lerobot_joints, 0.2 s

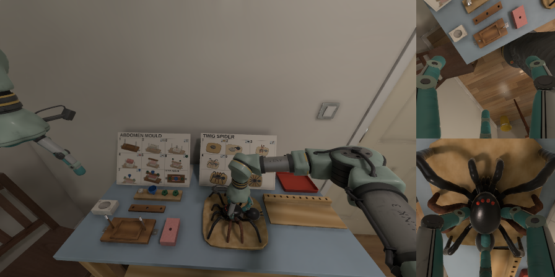R joints 92 27 -109 101 -116 86 -100, 486 -111 75, 0 0 -100, 85 -52 0, 58, tips 0 -38 147, 32 19 146, -30 18 146. L joints 148 66 -118 106 -116 139 -105, 368 400 396, 0 0 -100, 0 -100 0, 142, tips 0 82 147, 71 -41 147, -71 -41 147. Torso joints 371. Base. Camera 118 3 631, 87 1 -50, 1 -100 0
{"right_j1.pos": 92.2, "right_j2.pos": 27.0, "right_j3.pos": -108.7, "right_j4.pos": 100.8, "right_j5.pos": -116.4, "right_j6.pos": 85.9, "right_j7.pos": -99.9, "right_grip.pos": 40, "right_thumb_x.pos": 0.0, "right_thumb_y.pos": -37.9, "right_thumb_z.pos": 146.8, "right_index_x.pos": 31.9, "right_index_y.pos": 18.8, "right_index_z.pos": 146.5, "right_middle_x.pos": -30.5, "right_middle_y.pos": 17.7, "right_middle_z.pos": 146.1, "left_j1.pos": 147.6, "left_j2.pos": 66.3, "left_j3.pos": -118.0, "left_j4.pos": 106.1, "left_j5.pos": -115.5, "left_j6.pos": 139.3, "left_j7.pos": -104.6, "left_grip.pos": 100, "left_thumb_x.pos": 0.0, "left_thumb_y.pos": 82.0, "left_thumb_z.pos": 146.6, "left_index_x.pos": 71.1, "left_index_y.pos": -41.0, "left_index_z.pos": 146.5, "left_middle_x.pos": -71.1, "left_middle_y.pos": -41.0, "left_middle_z.pos": 146.5, "t1.pos": 371.4, "forward.pos": 0.0, "left.pos": 0.0, "turn_left.pos": 0.0}

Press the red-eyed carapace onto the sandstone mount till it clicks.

{"right_j1.pos": 92.5, "right_j2.pos": 27.0, "right_j3.pos": -108.6, "right_j4.pos": 100.7, "right_j5.pos": -116.1, "right_j6.pos": 86.1, "right_j7.pos": -100.2, "right_grip.pos": 43, "right_thumb_x.pos": 0.0, "right_thumb_y.pos": -39.9, "right_thumb_z.pos": 146.8, "right_index_x.pos": 34.9, "right_index_y.pos": 19.9, "right_index_z.pos": 146.5, "right_middle_x.pos": -32.5, "right_middle_y.pos": 18.7, "right_middle_z.pos": 146.1, "left_j1.pos": 147.4, "left_j2.pos": 66.2, "left_j3.pos": -118.0, "left_j4.pos": 106.0, "left_j5.pos": -115.5, "left_j6.pos": 139.2, "left_j7.pos": -104.5, "left_grip.pos": 100, "left_thumb_x.pos": 0.0, "left_thumb_y.pos": 82.0, "left_thumb_z.pos": 146.6, "left_index_x.pos": 71.1, "left_index_y.pos": -41.0, "left_index_z.pos": 146.5, "left_middle_x.pos": -71.1, "left_middle_y.pos": -41.0, "left_middle_z.pos": 146.5, "t1.pos": 371.6, "forward.pos": 0.0, "left.pos": -0.1, "turn_left.pos": 0.0}
